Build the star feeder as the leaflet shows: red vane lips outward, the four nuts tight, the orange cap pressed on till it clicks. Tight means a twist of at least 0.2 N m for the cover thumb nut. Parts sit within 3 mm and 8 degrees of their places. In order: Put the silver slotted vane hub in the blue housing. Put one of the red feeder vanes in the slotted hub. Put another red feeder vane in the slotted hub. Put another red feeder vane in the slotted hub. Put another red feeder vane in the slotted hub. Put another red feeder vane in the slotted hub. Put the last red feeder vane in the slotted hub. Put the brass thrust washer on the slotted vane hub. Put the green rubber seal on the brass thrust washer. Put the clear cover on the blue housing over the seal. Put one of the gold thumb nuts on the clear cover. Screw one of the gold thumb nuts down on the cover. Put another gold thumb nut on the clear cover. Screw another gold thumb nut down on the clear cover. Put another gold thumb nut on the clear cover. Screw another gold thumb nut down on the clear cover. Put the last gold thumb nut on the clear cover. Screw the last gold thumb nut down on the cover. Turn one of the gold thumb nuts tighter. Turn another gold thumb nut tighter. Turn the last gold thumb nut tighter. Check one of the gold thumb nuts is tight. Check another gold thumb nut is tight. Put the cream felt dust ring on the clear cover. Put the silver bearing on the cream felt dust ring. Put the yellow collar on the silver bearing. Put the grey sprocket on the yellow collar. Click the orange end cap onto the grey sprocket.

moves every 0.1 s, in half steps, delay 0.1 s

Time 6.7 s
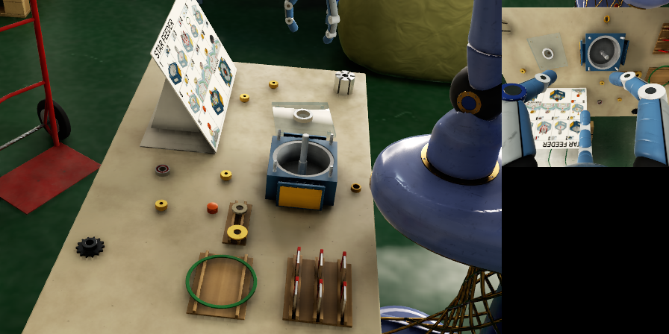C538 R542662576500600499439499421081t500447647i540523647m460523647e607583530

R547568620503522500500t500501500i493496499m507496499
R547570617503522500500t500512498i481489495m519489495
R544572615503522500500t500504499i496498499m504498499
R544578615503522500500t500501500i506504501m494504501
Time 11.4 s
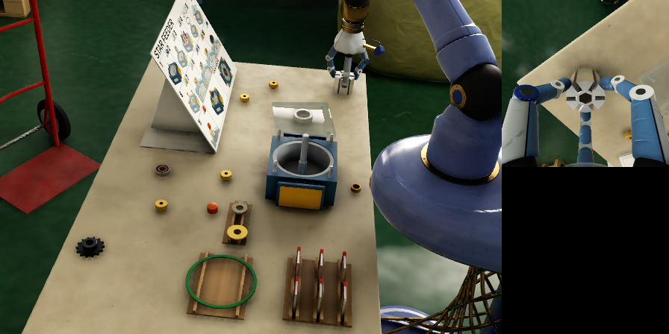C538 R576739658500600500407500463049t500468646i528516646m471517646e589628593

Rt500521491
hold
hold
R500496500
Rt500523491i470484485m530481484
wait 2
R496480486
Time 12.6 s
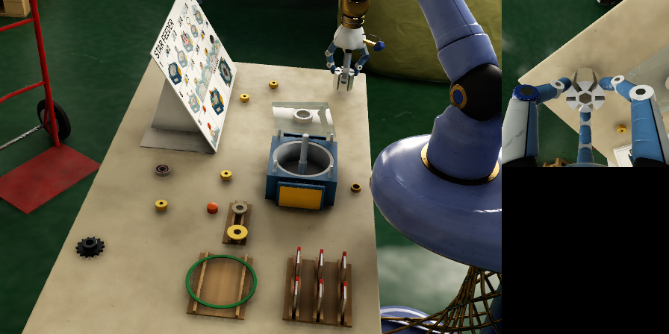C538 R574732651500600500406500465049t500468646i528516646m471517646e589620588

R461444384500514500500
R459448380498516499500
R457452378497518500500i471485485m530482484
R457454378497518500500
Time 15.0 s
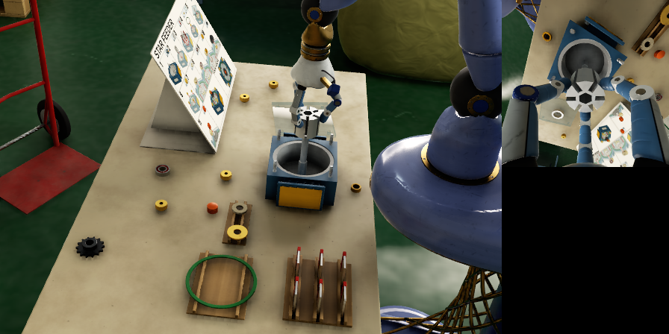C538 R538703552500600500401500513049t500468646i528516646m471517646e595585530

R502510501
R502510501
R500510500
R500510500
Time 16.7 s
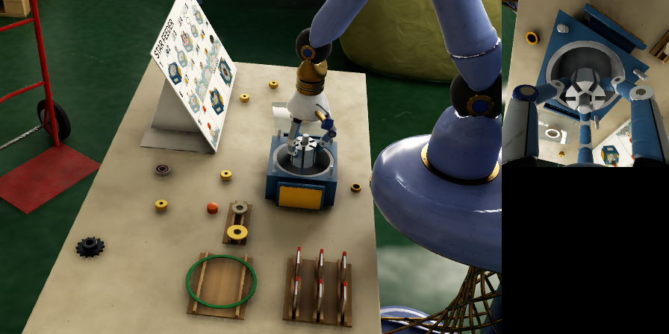C538 R539725553502600500401502514049t500468646i528516646m471517646e578592535

R497550500
R497544500t500518494i477488490m525487489
R497524500t500506498i492496497m509495497
R497508500t500500499i500501500m499500500
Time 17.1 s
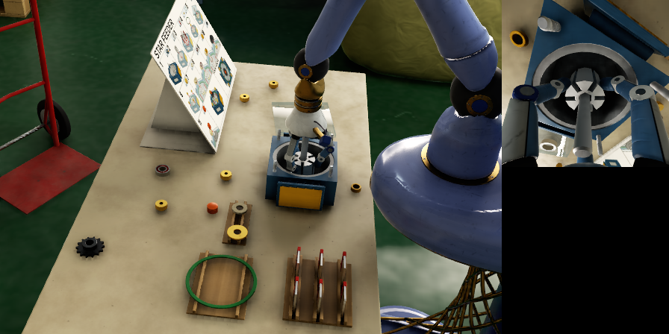C538 R539735553502600500401502514050t500467646i528516646m471517646e570598538

Rt500500499i501502500m499501500
Rt500500499i501502500m499502500
Rt500499500i502502500m499502500
Rt500499500m498502500
Ri502501500m498501500
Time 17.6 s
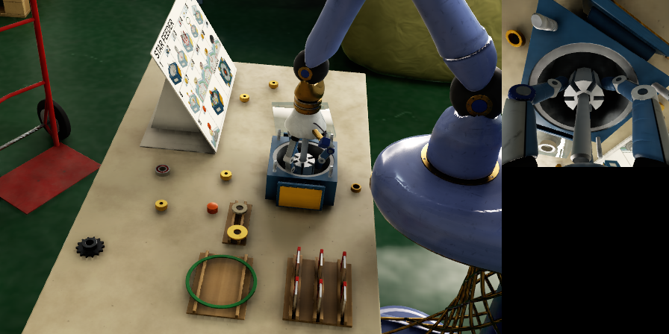C538 R538735553501600500401501514057t500463646i531518646m468519646e569599538

Rm499500500
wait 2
R500470500
R500438500
R503406500
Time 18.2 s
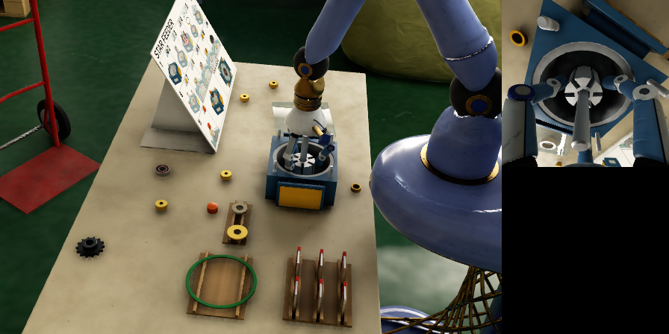C538 R538731553501600500401501514058t500463646i531518646m467519646e570597537

R503390497t500502501i499499501m502499501
R505398485t500507501i494496501m507496501
R508420467t500511500i491494500m510494500
R515454428t500512500i490494500m511494500
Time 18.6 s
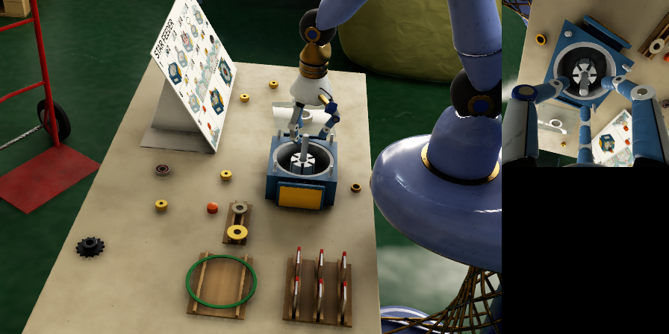C538 R539711550501600500401501514050t500467647i529516647m471517647e587588531

R521484391t500509500i492496500m508496500
R528514370498498499500t500508497i489494496m512494495
R529532366t500502500i498499500m502499500
R527546368498498499500t500503499i497498499m504498499
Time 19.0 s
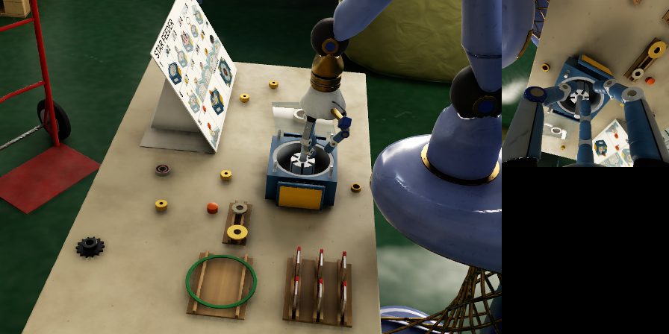C538 R543709528501600500401501513023t500480645i517510645m483510645e596585525

R526554366498496499500t500514494i484491491m516490491
R529554366t500500501i500500501m500500501
R529548366497498500500t500503499i495497498m505497498
R528542370t500493504i508505505m492505505e467522431
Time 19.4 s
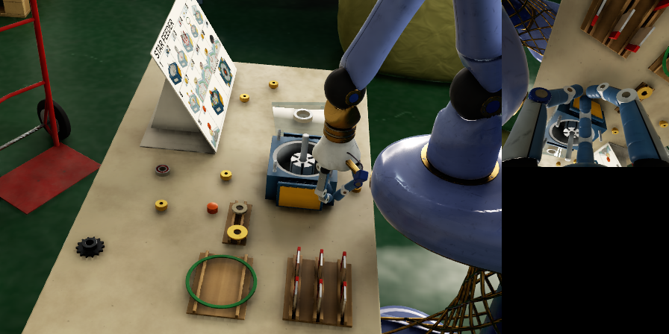C538 R549719501502600501401502512010t500485644i511506643m489506643e589587517

R525540379
R522536408
R515530437
R508518467
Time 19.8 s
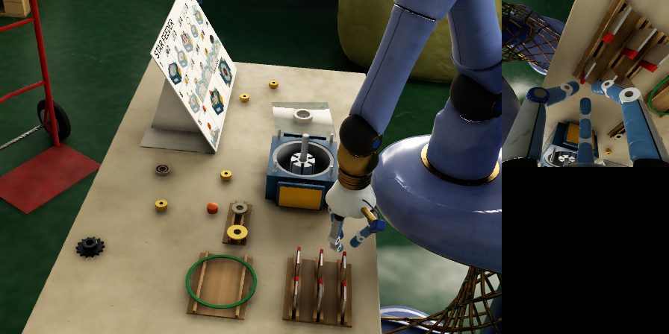C538 R553727479502600501401502511021t500481647i516510646m484509646e583592503

hold
Rm499500500
hold
R500502500
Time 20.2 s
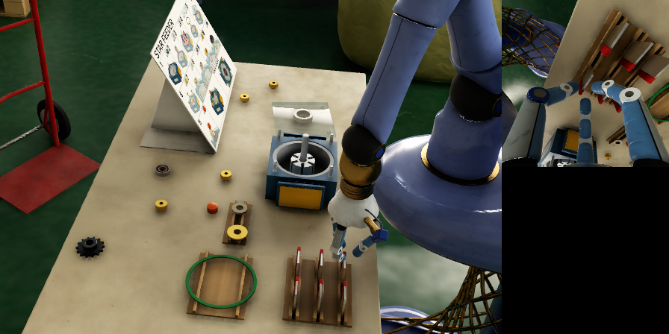C538 R554729476501600500401501511022t500481647i516510646m483510646e582593500

R499516502499500502500
R497530503t500503500i498499500m502499500
R497538500t500503499i498498499m503499499
R498534499t500507497i492495496m509495496
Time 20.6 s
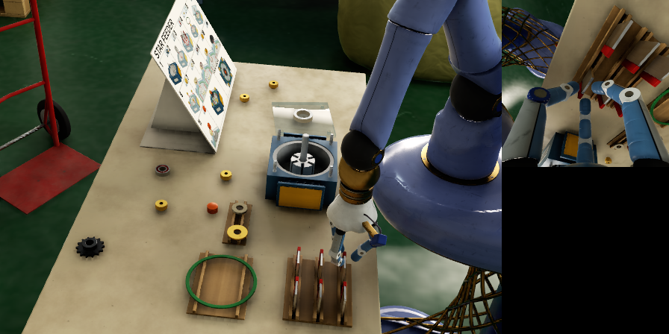C538 R554733476501600499401501511020t500482647i516509646m484509646e580595498

R500520500t500501500i500499500m501500500
Rt500505499i495497498m505497498
Rt500509496i490494495m510494495
Rt500510495i488493493m512493493
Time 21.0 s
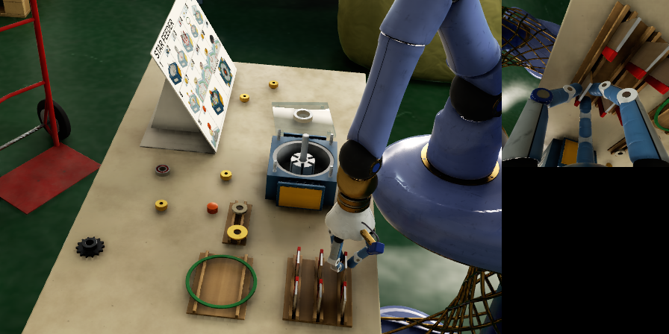C538 R553737476501600499401501511009t500487645i511506644m489507644e576598496

R500500500t500511494i487493492m513492492
Ri490493494m509494494
Rt500511495i490493494m510493494
hold
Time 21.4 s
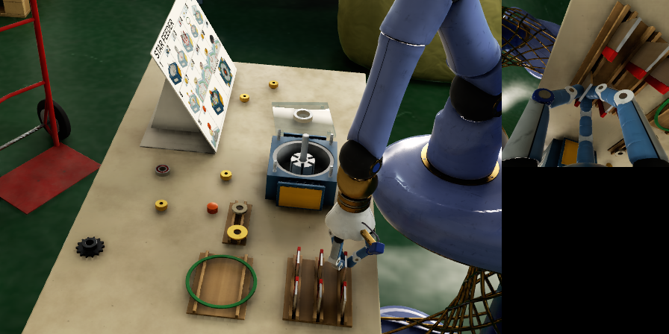C538 R553737476501600499401501511001t500489644i506504642m494504642e576598496

Ri490493493
Rt500512494i489493493m510493493
Rm511493493
hold
hold
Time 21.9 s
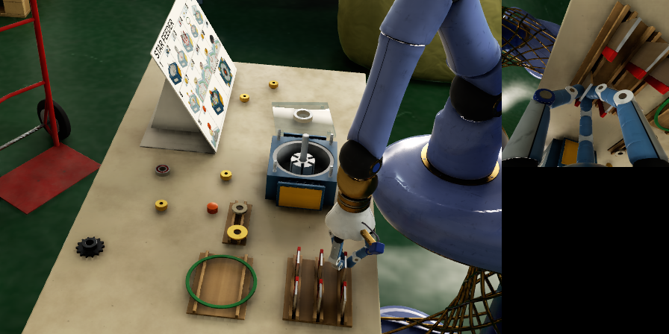C538 R553737476501600499401501511001t500490645i506505643m495505643e576598496

R502500501
hold
hold
hold
R500474500
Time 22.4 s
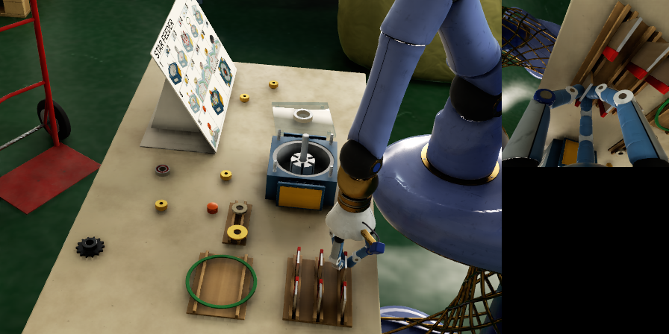C538 R554737476501600499401501511001t500490645i506505643m495505643e576598496

R497444503
R489414519
R476400537498500499500
R459400560
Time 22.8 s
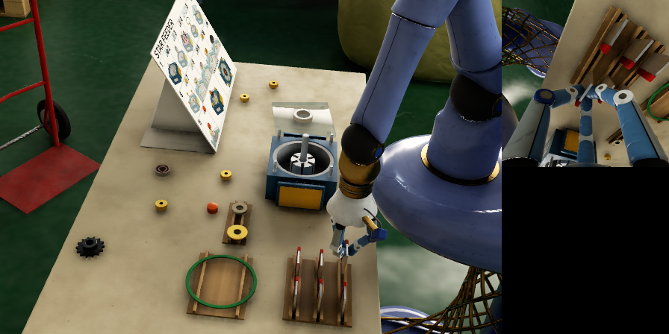C538 R552724479501600499401501511001t500490645i506505643m495505643e587590506

R446414583497500497500
R441432602
R440446612497500497500
R443462620
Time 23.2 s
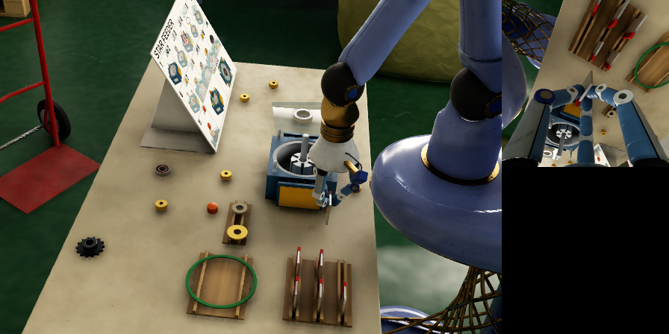C538 R541707496502600496401502511001t500490645i506505643m495505643e594586518

R448476627498500499500
R457488632498500499500
R464498636497500497500
R473508635
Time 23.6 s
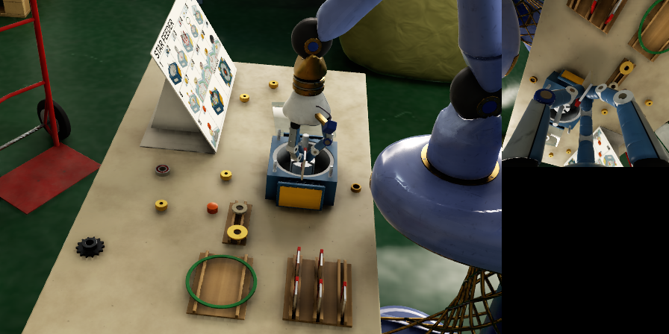C538 R532703519503600494401503511001t500490645i506505643m495505643e592586523

R483518636498500499500
R495528634498500499500t500512494
R511538628498500499500
R531548604
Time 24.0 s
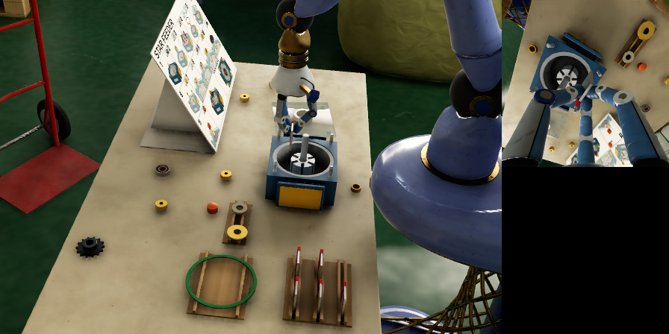C538 R529707550505599490401506511001t500490645i506505643m495505643e582591534

R548554573500500500500i488492492m511492492
R547552538
R534544513
R517526499
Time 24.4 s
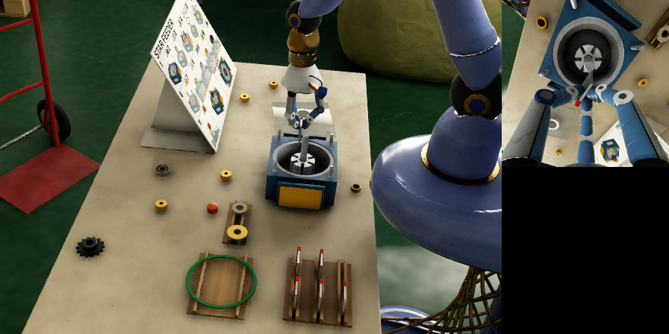C538 R537716563505599489401506511001t500490645i506505643m495505643e579593540

R507508498
hold
hold
hold
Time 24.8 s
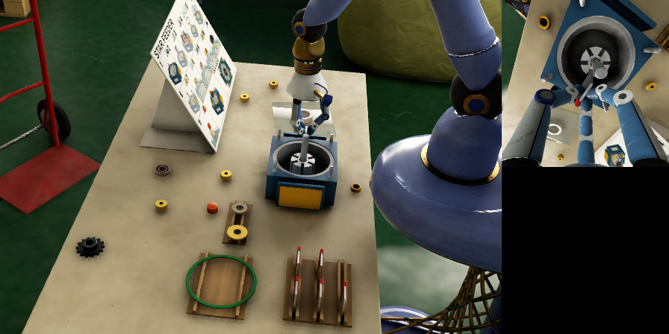C538 R539720563505599490401506511001t500490645i506505643m495505643e578594541

R500502500501502498500
R501504498
R500508497
R500510497
R502510501
